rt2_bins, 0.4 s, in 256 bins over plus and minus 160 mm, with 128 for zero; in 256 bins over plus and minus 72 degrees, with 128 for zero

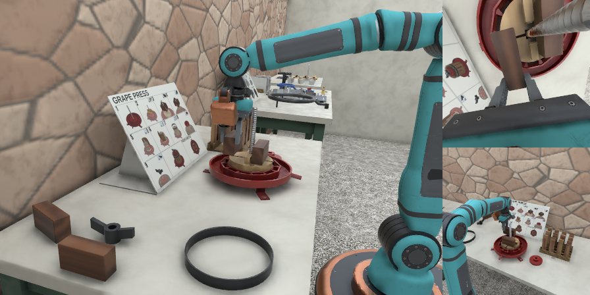R 618 26 148, 0 1 -100, -99 11 0, 34. Base. Camera 465 961 418, 18 -94 -30, -98 -20 5

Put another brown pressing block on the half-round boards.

0 118 118 126 128 128 128 198 128 128 128
